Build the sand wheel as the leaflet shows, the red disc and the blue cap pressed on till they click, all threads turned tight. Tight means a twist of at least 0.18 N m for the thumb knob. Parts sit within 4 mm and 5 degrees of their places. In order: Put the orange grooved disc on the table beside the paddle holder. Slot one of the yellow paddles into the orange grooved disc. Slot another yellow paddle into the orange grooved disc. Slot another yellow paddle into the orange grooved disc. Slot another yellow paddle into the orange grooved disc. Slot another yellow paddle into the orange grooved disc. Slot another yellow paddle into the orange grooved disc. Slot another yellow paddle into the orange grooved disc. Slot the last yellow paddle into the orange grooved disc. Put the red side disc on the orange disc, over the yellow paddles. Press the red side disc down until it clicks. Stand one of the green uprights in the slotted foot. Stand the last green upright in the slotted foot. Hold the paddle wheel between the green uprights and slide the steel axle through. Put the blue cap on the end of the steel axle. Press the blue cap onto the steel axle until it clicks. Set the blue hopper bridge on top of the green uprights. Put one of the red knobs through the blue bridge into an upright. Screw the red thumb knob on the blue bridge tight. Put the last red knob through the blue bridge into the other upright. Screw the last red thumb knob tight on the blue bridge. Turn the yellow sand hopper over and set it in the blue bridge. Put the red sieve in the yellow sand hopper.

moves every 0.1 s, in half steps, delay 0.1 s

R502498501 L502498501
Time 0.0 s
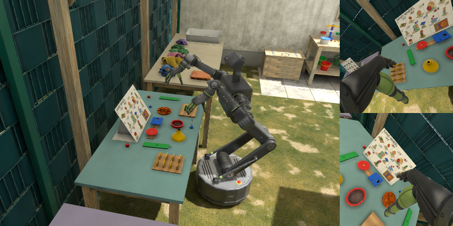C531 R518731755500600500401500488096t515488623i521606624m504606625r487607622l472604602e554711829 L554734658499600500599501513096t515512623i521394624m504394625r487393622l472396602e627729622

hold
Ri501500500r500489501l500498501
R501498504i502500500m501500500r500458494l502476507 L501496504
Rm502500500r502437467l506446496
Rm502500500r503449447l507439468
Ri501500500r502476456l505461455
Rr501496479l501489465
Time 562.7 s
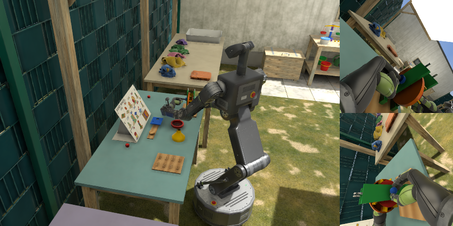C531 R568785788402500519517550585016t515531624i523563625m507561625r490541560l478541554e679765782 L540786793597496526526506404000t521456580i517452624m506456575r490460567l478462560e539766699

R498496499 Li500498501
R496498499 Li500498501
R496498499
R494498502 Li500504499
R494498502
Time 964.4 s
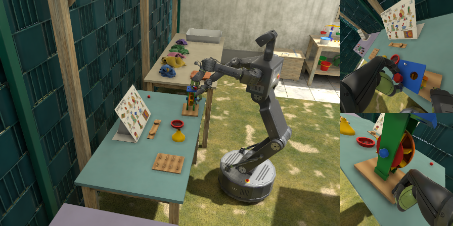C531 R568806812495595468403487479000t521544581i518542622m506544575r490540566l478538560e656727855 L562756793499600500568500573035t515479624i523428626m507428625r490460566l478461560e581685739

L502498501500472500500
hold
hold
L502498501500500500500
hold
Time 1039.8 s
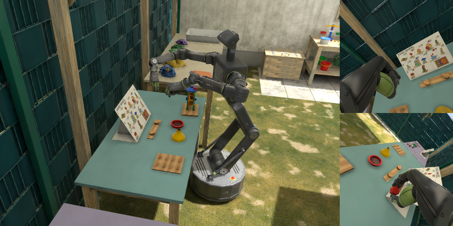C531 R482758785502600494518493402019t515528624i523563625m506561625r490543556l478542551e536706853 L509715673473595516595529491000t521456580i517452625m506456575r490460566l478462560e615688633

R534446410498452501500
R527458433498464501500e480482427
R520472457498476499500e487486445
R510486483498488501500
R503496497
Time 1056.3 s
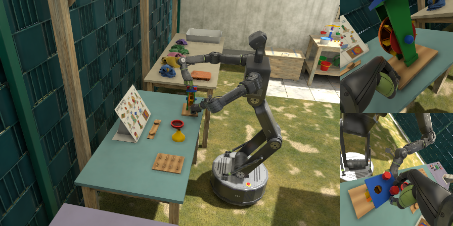C531 R548756794499600500546500411036t515521624i523572625m506573625r490540566l479539560e604707836 L563806772502595532589513456000t521456580i517453624m506456575r490460566l478462560e587733676

hold
R502498501t500505500i500496500m500496500
hold
R502498501t500505500m500496500
Rt500504500i500496500m500496500
R502498499500508500500t500504500m500496500
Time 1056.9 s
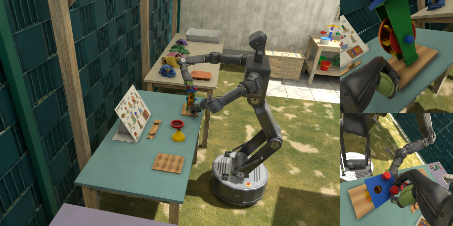C531 R548756794499600500546500411027t515526624i523569625m506569625r490540566l479539560e604707836 L563806772502595532589513456000t521456580i517452625m506456575r490460566l478462560e587733676

R502498499500520500500t500504500i500496500m500496500
R502500499500536500500t500499500i500501500m500496500
R502500501500550500500t500501500i500501500m500501500
R502498501498560501500t501507498i500497499m500499499r500500499l500500499e530502566
R502498499498564501500t502514496i499494498m500496498r500500497l501500497
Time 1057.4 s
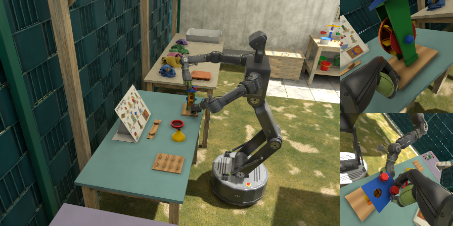C531 R548756794499600500522500403023t514528625i523567625m506564625r490540566l479539560e608708845 L563806772502595532589513456000t521456580i517452625m506456575r490460566l478462560e587733676

R502498499500566500500t502518495i499491498m500492498
R502496499500566500500t502510498i499494499m500495499r500500497l501501497e534482551
R502496499498566501500r500500497l501500498
R501498498498568501500l500500498
R501498498500570500500t503510497r500500497l500500498e518460522
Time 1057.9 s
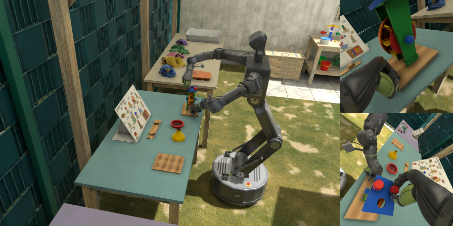C531 R549756794499600500462500407019t514531624i524565625m507564625r490540562l479540556e617705860 L563806772502595532589513456000t521456580i517452624m506456575r490460566l478462560e587733676

R501498498500570500500 Li499497501
R501498498498570499500r500501497l500501498
R501498498498570499500e498460492
R499498498500566500500
R499498498500564500500t502511497r500501498l500501498
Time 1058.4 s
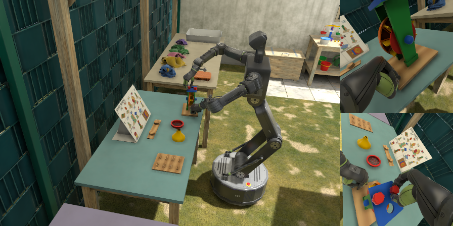C531 R549757794500600499414499449018t514531624i524565625m507563625r490541558l479540553e620694863 L563806772502595532589513456000t521456580i517452624m506456575r490460566l478462560e587733676

R499498498500568500500
R499498498500574500500t503513496i499493498m499495498e474492464
R499498496500582500500t503514496r499501499
R499498498500588500500t503515495i499492498m500494497e460494436
R499498498500594500500t503516495i499491497m500493497r499501499
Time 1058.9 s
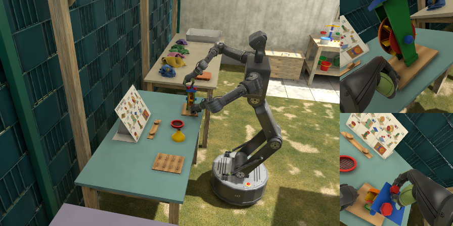C531 R549757794499600499401500513018t514531624i524565625m506563625r490542556l478541551e614691855 L563806772502595532589513456000t521456580i517452625m506456575r490460566l478462560e587733676

R499498498499596498500e460502422
R499498498499592498500
R499498498501588498500
R501498498499582498500
R502498499500574500500t503512497i499493499m500495499e481514439
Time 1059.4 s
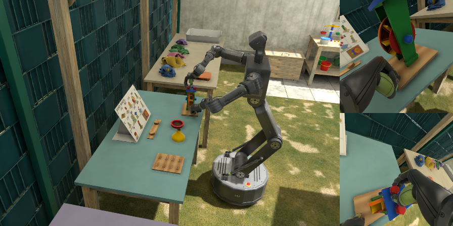C531 R548757794499600499445500583018t514531624i524565625m506563624r490543556l478541551e605693835 L563806772502595532589513456000t521456580i517452625m506456575r490460566l478462560e587733676

R502498499500556500500t501504499i500498499m500498499
R502496499499536498500t500499500i500501500m500501500
R502498499499516498500t500497500i500503500m500503500
R502498501500502500500t500495500i500505500m500505500
R501498502500486500500t501492500i500508500m500507500r500500503l500500503
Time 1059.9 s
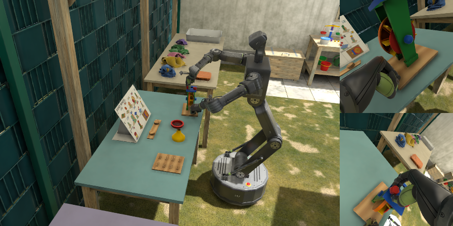C531 R548757794500600499486501599022t513529624i524567625m506565625r490543556l478541551e602696825 L563806772502595532589513456000t521456580i517452625m506456575r490460566l478462560e587733676

R501498502500468500500i499504500m500507500r500499503l500499503
R502500501500442500500t501496500m500504500r500498507l501498506
R502500501500420500500m500501500r500499503l500499504e519480561
R501498502500406500500r500500502l500500503
R502498501500400500500r500500502l500500502e534482582
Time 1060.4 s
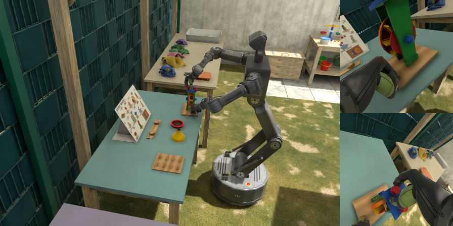C531 R549757794500600500448500585036t514522624i523572625m506573625r490541562l478540556e604693834 L563806772502595532589513456000t521456580i517452625m506456575r490460566l478462560e587733676

R502498501498398501500
R502498501498398501500
R501500502500402500500r500500502l501500501e544500571
R501500502500406500500
R500498500498414501500r500500502
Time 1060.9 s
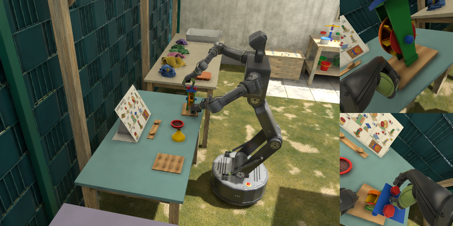C531 R549757794500600500400500507036t515521624i523572625m506572625r490541564l478540558e615691855 L563806772502595532589513456000t521456580i517452625m506456575r490460566l478462560e587733676

R498498501498422501500l500499501
R498498501498428501500r500499501
R498498501500432500500
R498498501500432500500
R500500500500430500500e493560498
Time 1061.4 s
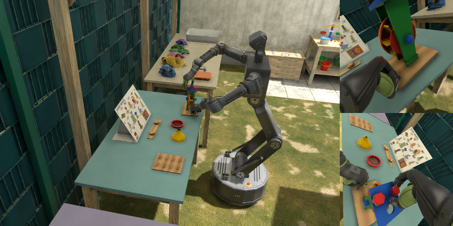C531 R549756794500600500421500439036t515521624i523572625m506572625r490540566l478539560e620695863 L563806772502595532589513456000t521456580i517452625m506456575r490460566l478462560e587733676

R500500500500424500500
R500500500500420500500
R499498498501416502500
R501500498501414502500
R502500499500416500500e457506425
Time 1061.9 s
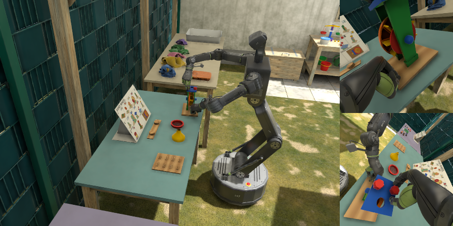C531 R548756794500600500481500402036t515521624i523572625m506572625r490540566l478539560e614708856 L563806772502595532589513456000t521456580i517452624m506456575r490460566l478462560e587733676

R500500500500424500500
R500498500501438502500
R502498499501456502500
R502498499502474499500
hold
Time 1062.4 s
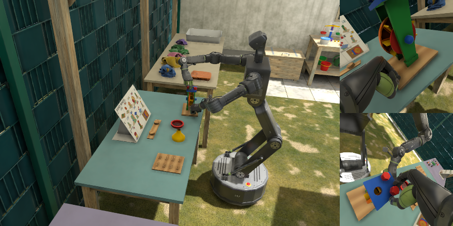C531 R548756794499600499542499409036t515521624i523572625m506572625r490540566l478539560e605708838 L563806772502595532589513456000t521456580i517452625m506456575r490460566l478462560e587733676

hold
hold
R501498502
hold
hold
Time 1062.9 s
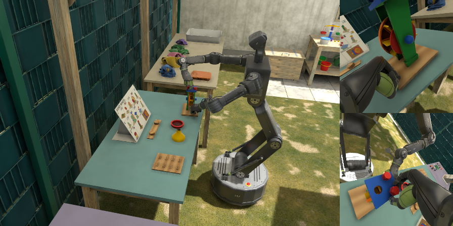C531 R548756794500600500546500411036t515521624i523572625m506572625r490540566l478539560e604708835 L563806772502595532589513456000t521456580i517452625m506456575r490460566l478462560e587733676

hold
hold
hold
hold
hold
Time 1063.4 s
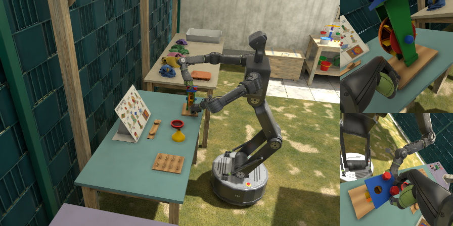C531 R548756794500600500546500411036t515521624i523572625m506572625r490540566l478539560e604708835 L563806772502595532589513456000t521456580i517452625m506456575r490460566l478462560e587733676

hold
hold
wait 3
Rt500505500i500496500m500496500
hold
Ri500496500m500496500
